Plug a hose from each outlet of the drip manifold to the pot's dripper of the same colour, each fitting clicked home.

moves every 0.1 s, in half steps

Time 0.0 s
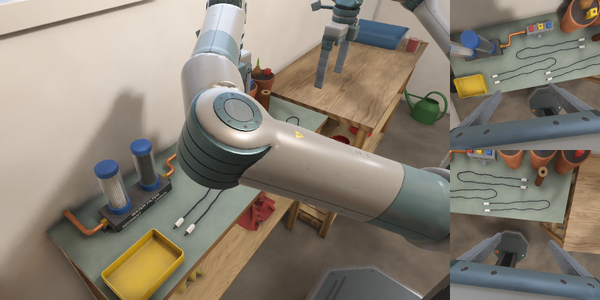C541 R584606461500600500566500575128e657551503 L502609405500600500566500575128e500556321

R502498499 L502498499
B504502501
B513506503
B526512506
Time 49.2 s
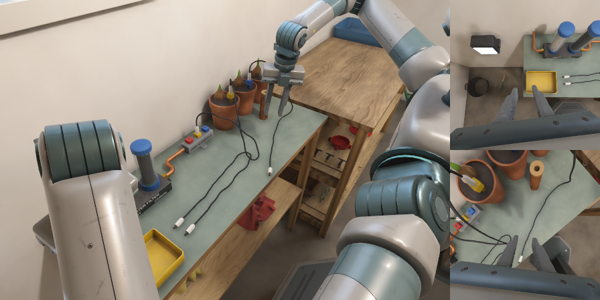C541 R543639459492600500600508498038e614555511 L445615319473595516551500586040e500591243

R503548420447512500500
R501548421447512500500
R499548422447512500500
R498548423446510503500
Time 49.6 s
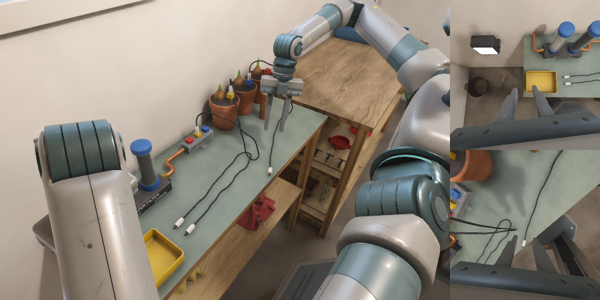C541 R543647446491596472599506490041e615567516 L445615319473595516551500586040e500591243

R499548425446510503500
R497546426446510503500
R495544430447512500500
R495542434452510500500e512596514
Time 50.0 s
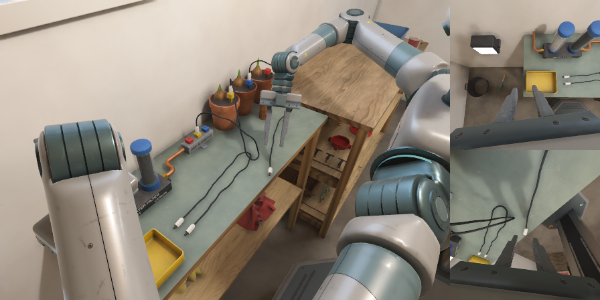C541 R542655435488584447598503483041e618583520 L445615319473595516551500586040e500591243

R493536444457510501500e508586507
R497526458469508502500
R500514475480504502500
hold
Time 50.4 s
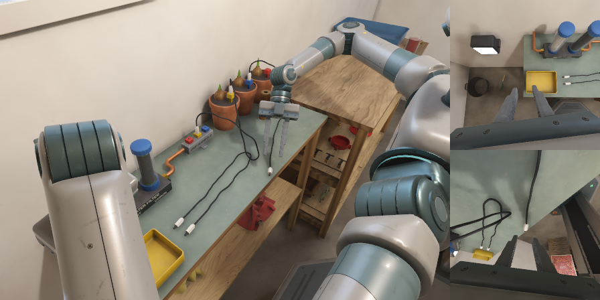C541 R541659429486574435598500479041e619594521 L445615319473595516551500586040e500591243

hold
hold
hold
R499518494500500500492
R497540486500500500487
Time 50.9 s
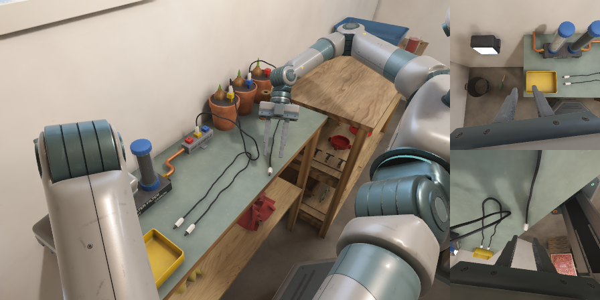C541 R541660428485573434598500479035e619595521 L445615319473595516551500586040e500591243

R496558481
R497564483
R500556491
R500546496
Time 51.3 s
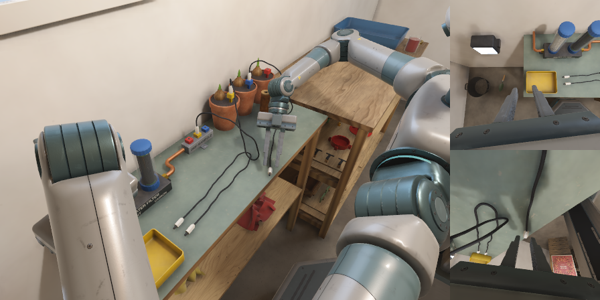C541 R540669425486573433598500479028e616601520 L445615319473595516551500586040e500591243

R502530499
R502516499500500500497
R503504501500500500497
R503500501500500500497
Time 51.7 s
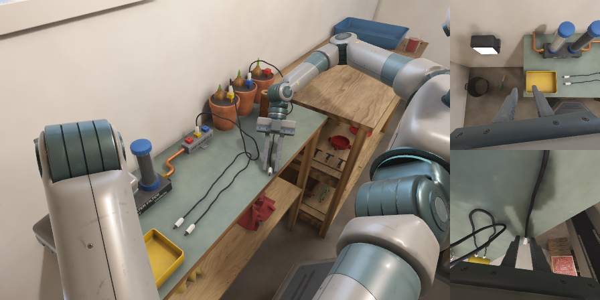C541 R540673425486573433598500479028e616603519 L445615319473595516551500586040e500591243

hold
hold
hold
hold
R503500501500500500475
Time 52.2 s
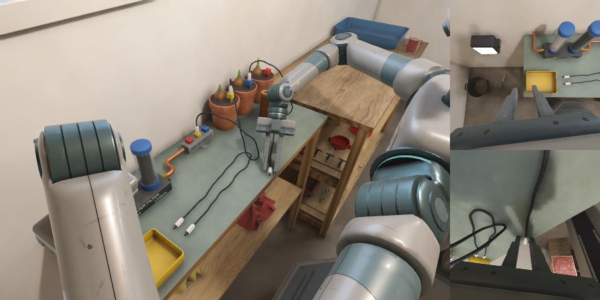C541 R540673425486573433598500479025e616603519 L445615319473595516551500586040e500591243

hold
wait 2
R504484502
R504458507e501470502
R498426504506496503500
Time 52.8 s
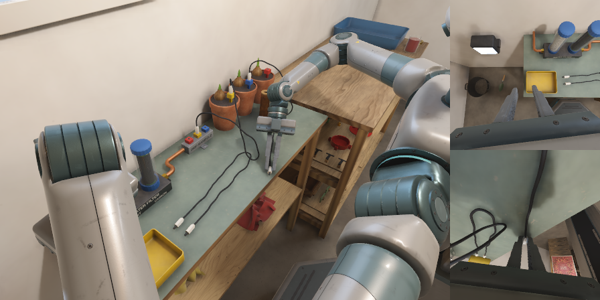C541 R540671426486573433598500479013e616602520 L445615319473595516551500586040e500591243

R483402491515490506500
R468400472524482509500
R453414453531478510500
R445432444536474512500
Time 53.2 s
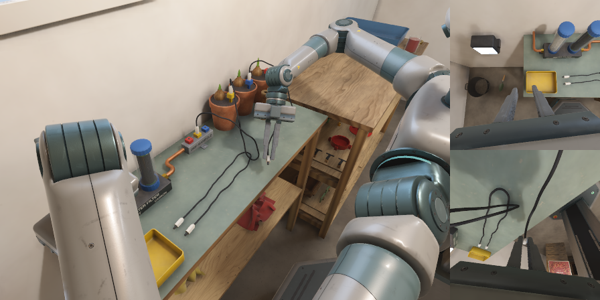C541 R535657423488579440599505486013e608589517 L445615319473595516551500586040e500592243

R442446443537474513500e380398430
R442456455538474515500e392406428
R444462474539474517500
R445470497539474517500
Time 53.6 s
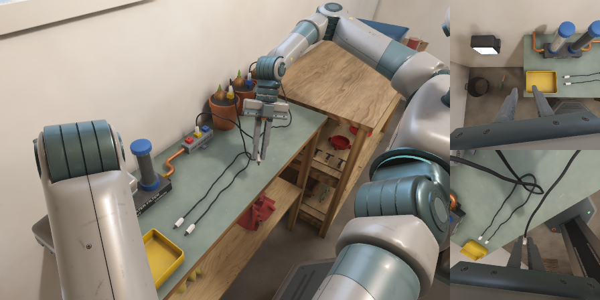C541 R526649415489589456599513503013e590574506 L445615319473595516551500586040e500591243

R445476517539472517500
R445482533538474515500
R446486547540474514500
R446488558540474514500
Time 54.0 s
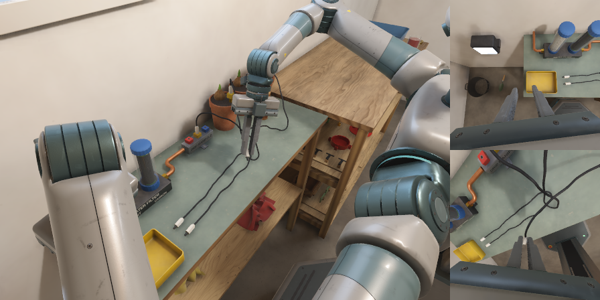C541 R517646419487596474596519521013e582565498 L445615319473595516551500586040e500591243

R446488567540474514500
R447492574540472514500e480466470
R447494581540472514500e485468474
R447494585541472516500
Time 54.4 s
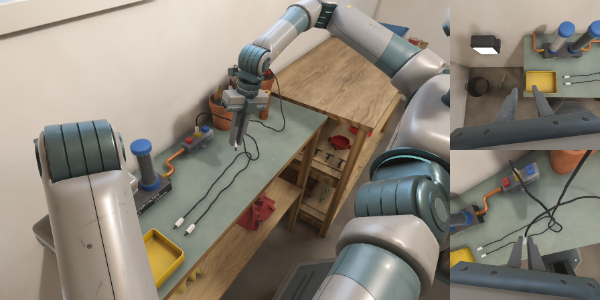C541 R509645428483598491591519537013e579560493 L445615319473595516551500586040e500591243

R447496590539474517500
R448496594539474517500
R448498599538474515500
R447498601540474514500
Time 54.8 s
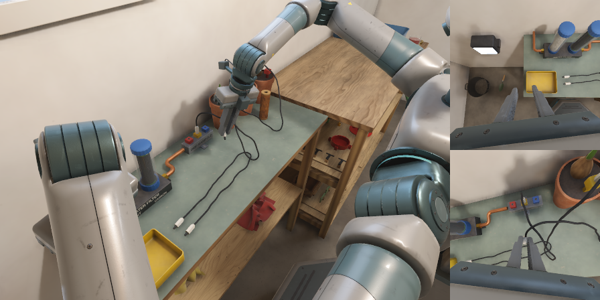C541 R499645444474596510581516556013e579557492 L445615319473595516551500586040e500591243

R448498603540474514500e499492494
R448498603541474516500
R446496604541472516500
R451496599538474515500
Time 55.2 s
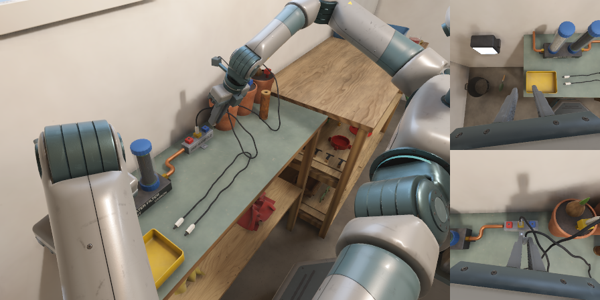C541 R490645461464590526571509570013e579556491 L445615319473595516551500586040e500591243

R456496589535478513500
R467498567526484509500
R482496540515490506500
hold
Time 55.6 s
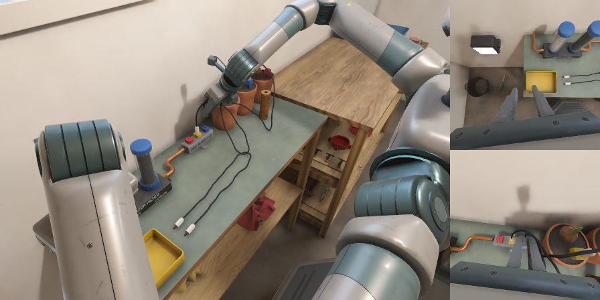C541 R484645472457583535564501577013e580557492 L445615319473595516551500586040e500591243

hold
R503498501
hold
R503500501501500502500
R500504500506500506500
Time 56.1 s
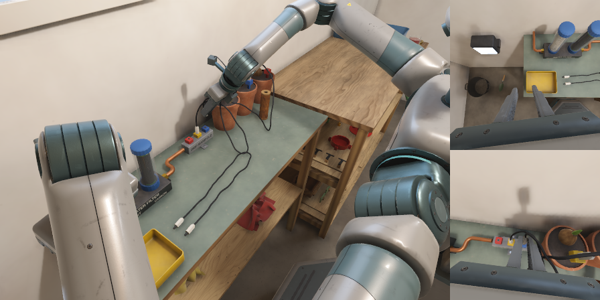C541 R484645473455582536563500578013e580557493 L445615319473595516551500586040e500591243

R501510502511500512500
R501520502518500520500
R500526504522500527500
R501532502520498528500
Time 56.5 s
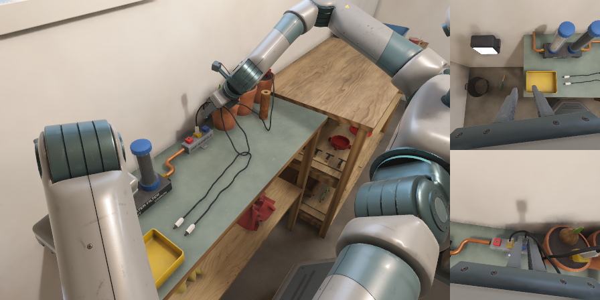C541 R483647474449575542563499578013e579559492 L445615319473595516551500586040e500591243

R500536500517498522500
R500534500511500515500
R502532499507500508500
R503528501
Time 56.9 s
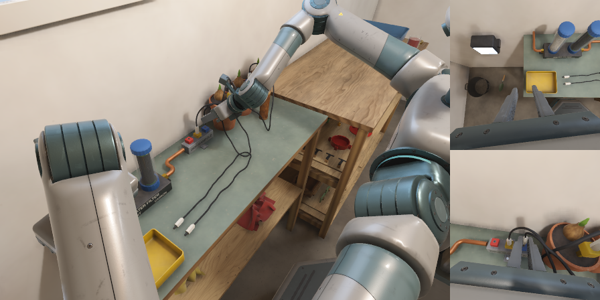C541 R483653474441566547562500578013e576565492 L445615319473595516551500586040e500591243

R503524501e489518497
R503522501e492512498
R503522501
R504524500
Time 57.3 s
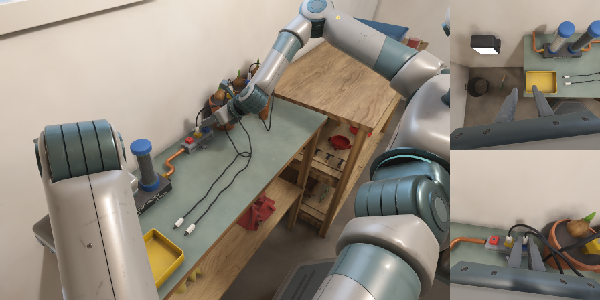C541 R483656474441565548562499578013e575567492 L445615319473595516551500586040e500591243

R504530500
R504538500
R506540499
R506548499
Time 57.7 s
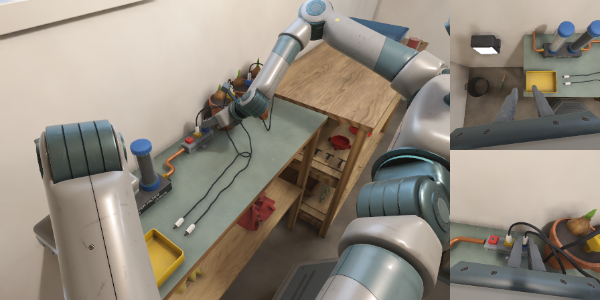C541 R483658474439562549562499578013e574570492 L445615319473595516551500586040e500591243

R506554499
R506546499
R506544499
R506530499
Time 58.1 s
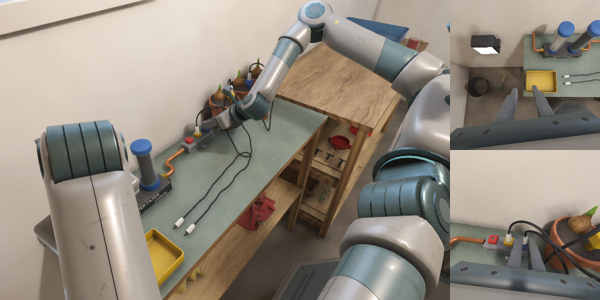C541 R483659474438561550563500578013e573571492 L446615319473595516551500586040e500591243

R504514500
R504502500
R504494500
R504492500
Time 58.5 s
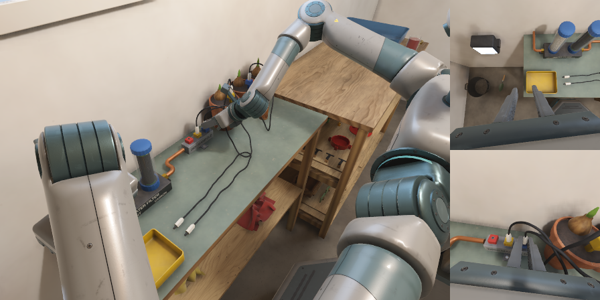C541 R483659474440564548562499578013e574570492 L445616319473595516551500586040e500591243

hold
hold
R503492498
hold
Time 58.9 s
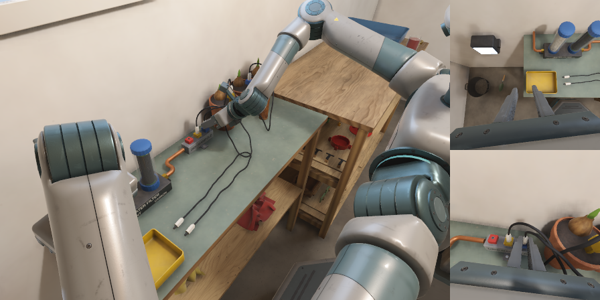C541 R483659474441566547562499578013e574569493 L445615319473595516551500586040e500591243

hold
R504496500
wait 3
R504496500500500500515
hold
hold
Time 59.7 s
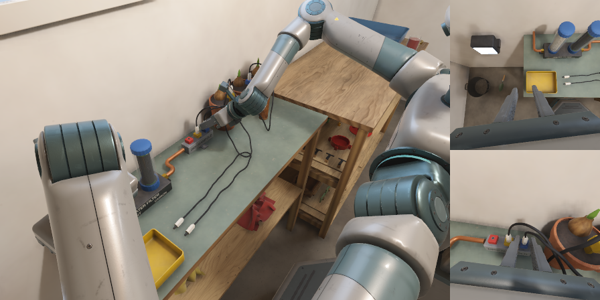C541 R483658474441566547562499578028e575569492 L445615319473595516551500586040e500591243

hold
R509492495
R528470480
R550448458498502501500
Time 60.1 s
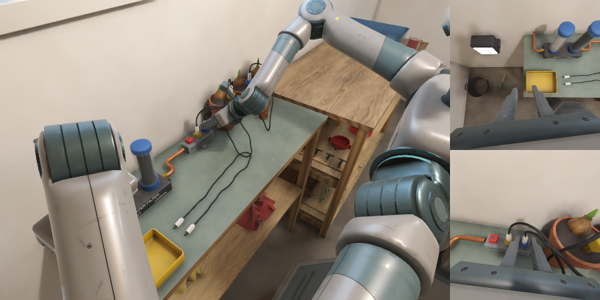C541 R484657473441566547562499578028e575568492 L445615319473595516551500586040e500591243

R569434431491506500503
R575442409483512498504
R567466391472518495500
R557494382464524493500e471494468
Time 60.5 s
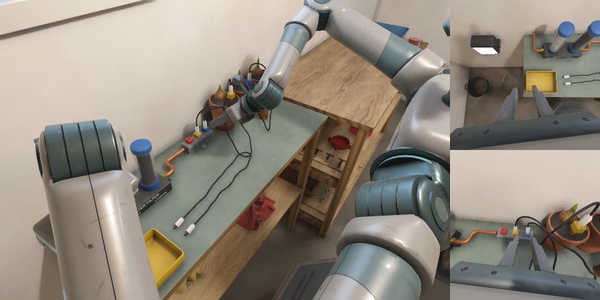C541 R494648461444569545566505575032e576561491 L445615319473595516551500586040e500591243

R547514379458528491500e462510466
R541524378457528492503e459524468
R538526377455528493500e460532470
R537526378455528493500
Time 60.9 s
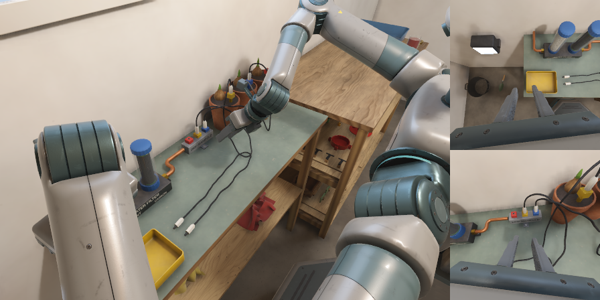C541 R501651441453581536577518562035e570563486 L445615319473595516551500586040e500591243

R534524382455528493500
R527524386454528492500
R518522393454528492500
R509520398456528491503
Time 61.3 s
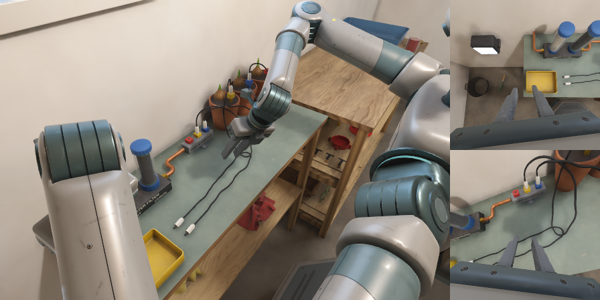C541 R505655423461589522586527543035e565570483 L445615319473595516551500586040e500591243

R500516406457530492500
R493514410455530493500
R485512417455528493500
R478510421455528493500
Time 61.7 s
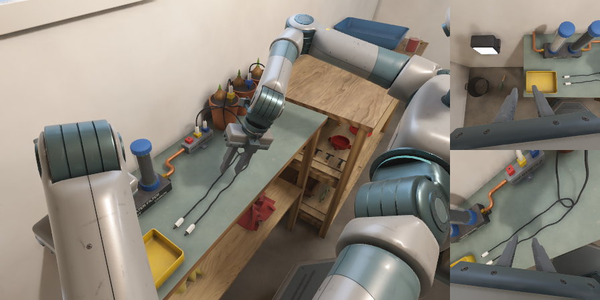C541 R504658409467594505593531521038e561578481 L445615319473595516551500586040e500591243

R470508427455528493500
R465506430455528493500
R461504435455528493500e491560496
R456502438455528493500e493556495
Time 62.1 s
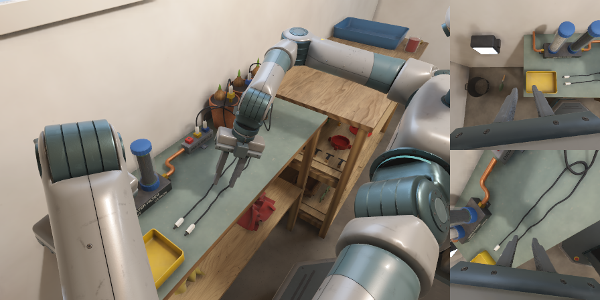C541 R499659399470595489595530502038e560588480 L445615319473595516551500586040e500591243

R451502443456530495500e492560493
R448502445456530495500
R444498447456530495500
R439498449455528493500
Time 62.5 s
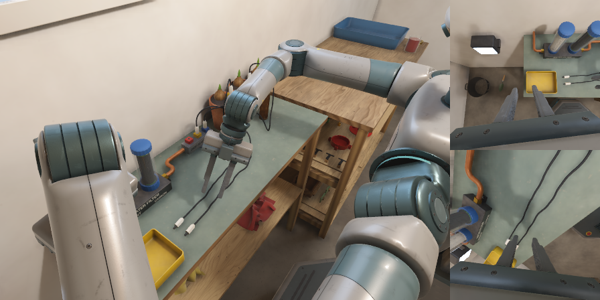C541 R490660388470591470595523477038e558597479 L445615319473595516551500586040e500591243

R437496453455528493500
R431496456455528493500
R431494459456530495500
R432494461459528496500
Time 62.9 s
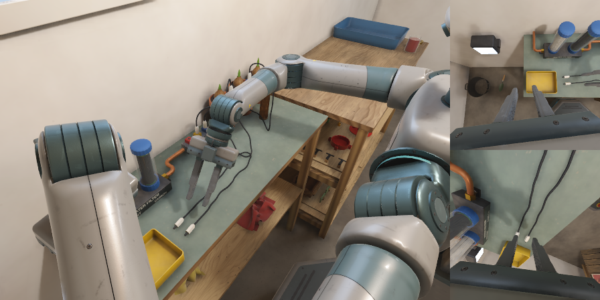C541 R481660382469584455591513461038e557607476 L445615319473595516551500586040e500591243

R438494468463526496500
R452494477470520496500
R472496486
hold
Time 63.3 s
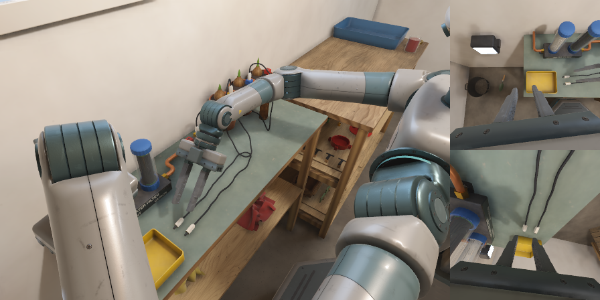C541 R471659377464575444585501447038e557615473 L445615319473595516551500586040e500591243

hold
hold
hold
R496518493499500503492
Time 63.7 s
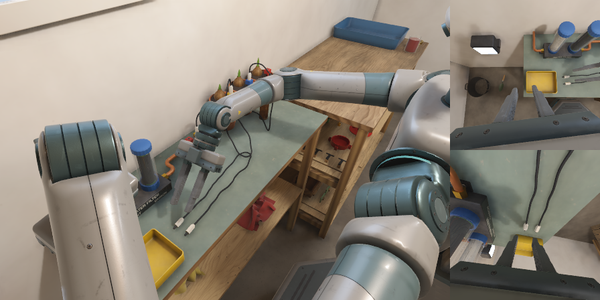C541 R470659376464574443584500446037e557615473 L445615319473595516551500586040e500591243

R490538487499500503488
R488556484
R490562487
R494556494
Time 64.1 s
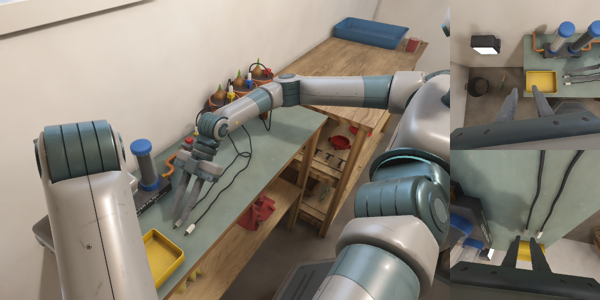C541 R468668374463573443584500446026e556620470 L445615319473595516551500586040e500591243

R500546496
R502528499
hold
hold
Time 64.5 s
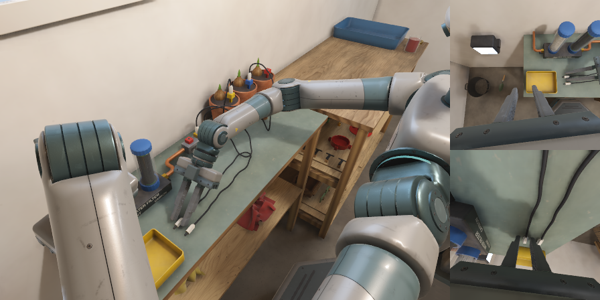C541 R468673374463573443584501446026e557624469 L445615319473595516551500586040e500591243

hold
hold
R503498501500500500474
hold
hold
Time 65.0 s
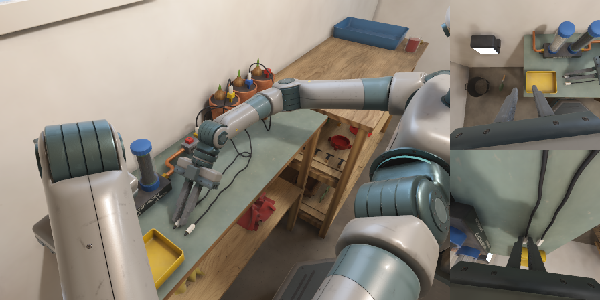C541 R468673374463573443584501446014e557624469 L445615319473595516551500586040e500591243

hold
R503494501
R507468508501498502500
R512438516505496502500
R516418532515488503500
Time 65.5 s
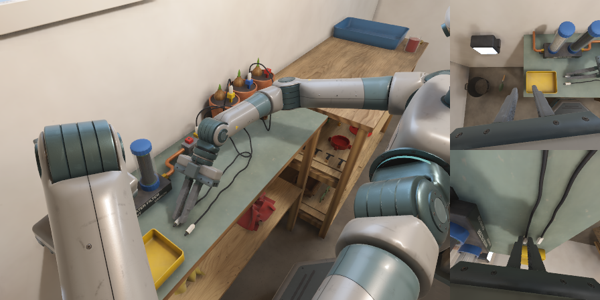C541 R468670374463573443585501447013e557622470 L445615319473595516551500586040e500591243

R518416545525478504500
R520432551535470505500
R518450552538466506500
R515466551540466505500
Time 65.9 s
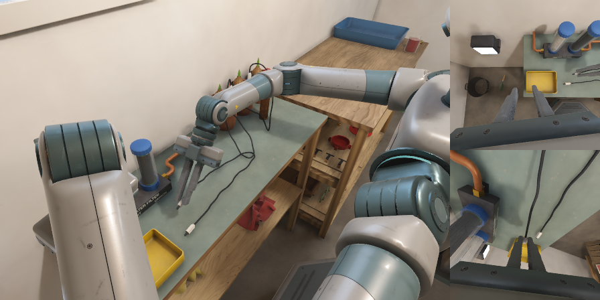C541 R470658382468581450591511459013e555609472 L445615319473595516551500586040e500591243

R512474550541466507500
R512478550542468506500
R511480551542468506500
R511480551541466507500
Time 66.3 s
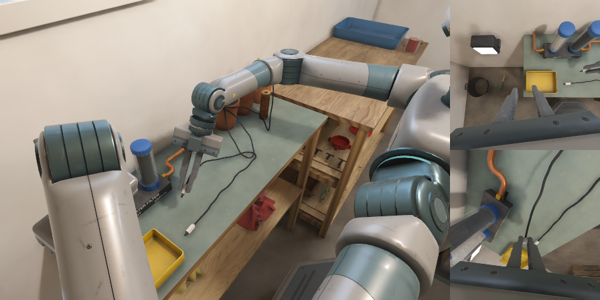C541 R472655390473589464596521480013e553598471 L445615319473595516551500586040e500591243

R511480551541466507500
R512480553541466507500
R511478551541468507500
R509478552541466507500
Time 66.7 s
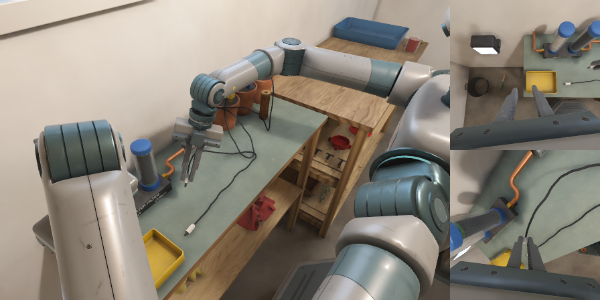C541 R473652397475594477596526501013e553590470 L445615319473595516551500586040e500591243

R509480552541466507500
R508478555542466506500
R508478558541468507500
R507478561541468507500
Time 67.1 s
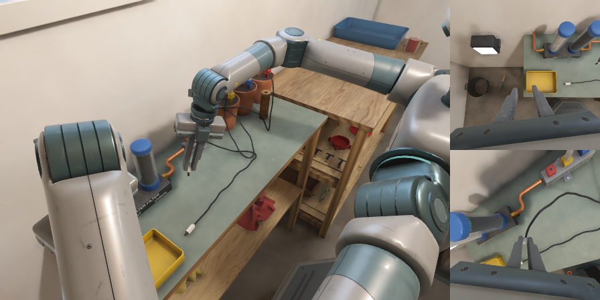C541 R474649406473596496592527527013e553582469 L445615319473595516551500586040e500591243

R506478563541468507500
R504480567542466506500
R501480571541466507500
R501480578541466507500
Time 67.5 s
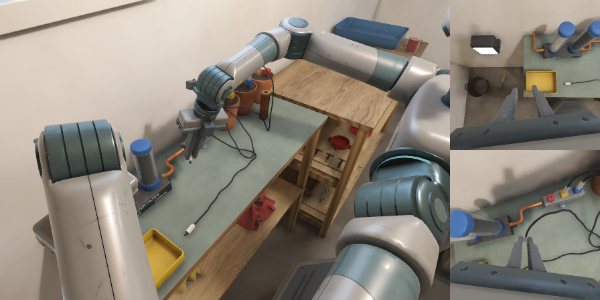C541 R474646416469594512584521549013e554575469 L445615319473595516551500586040e500591243

R499482583541468507500
R496482594541468507500
R493486605541468507500
R488492624539470508500
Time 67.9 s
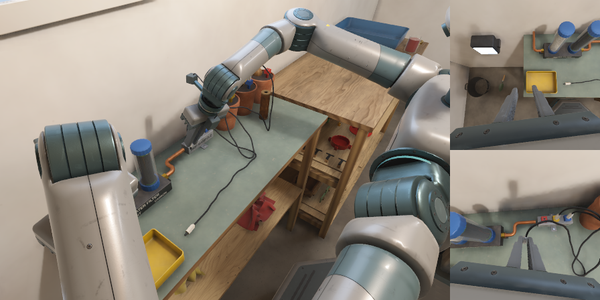C541 R473644428463590525575513565013e558570473 L445615319473595516551500586040e500591243

R485498635535472505500
R484504631528480505500
R485506612518486504500
R490506572
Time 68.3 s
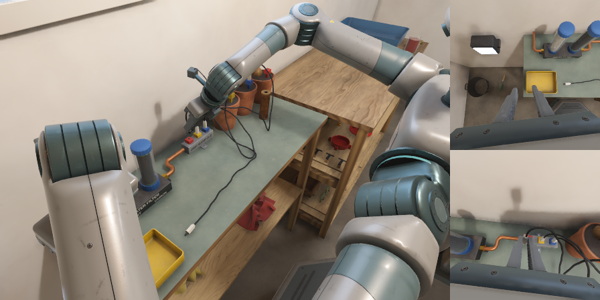C541 R471644449456583534564502577013e564569481 L445615319473595516551500586040e500591243

R497502539
hold
hold
hold
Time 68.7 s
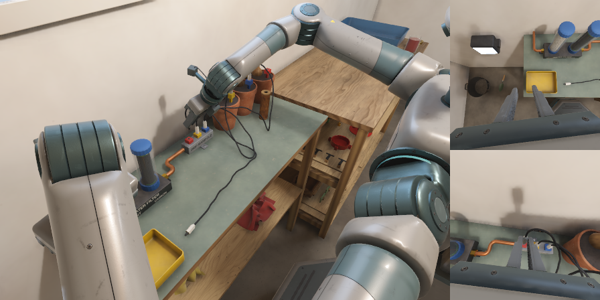C541 R470645455455582536563500578013e565570483 L445615319473595516551500586040e500591243

hold
R501508502508498507500
R499520503515498514500
R499534503524498521500
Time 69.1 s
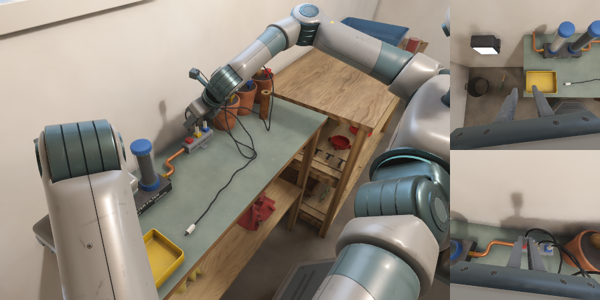C541 R469647456451578539562499578013e565570483 L445615319473595516551500586040e500591243

R499542503525500525500e478526482
R501544502520500519500e479530484
R502540499511500512500e484528488
R502534499e489524493
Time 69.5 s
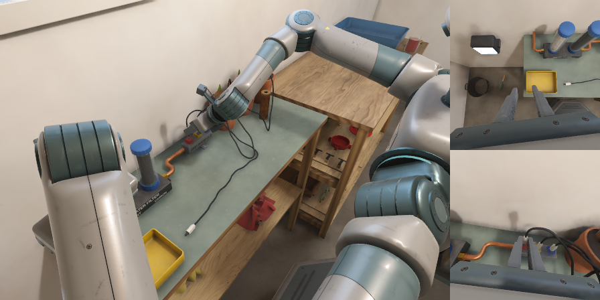C541 R469654456444569547562497578013e562574481 L445615319473595516551500586040e500591243

R503528501
R503524501
R503522501
R504524500
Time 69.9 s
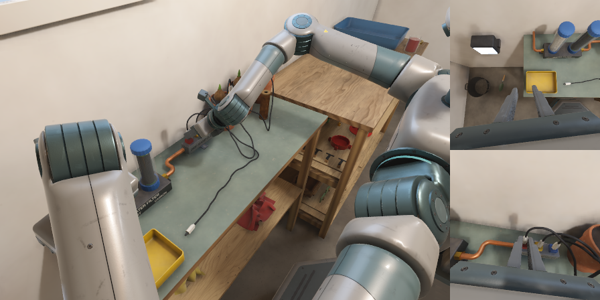C541 R469657456444568547562498578013e561577480 L445615319473595516551500586040e500591243

R504532500
R504538500
R504542500
R504548500
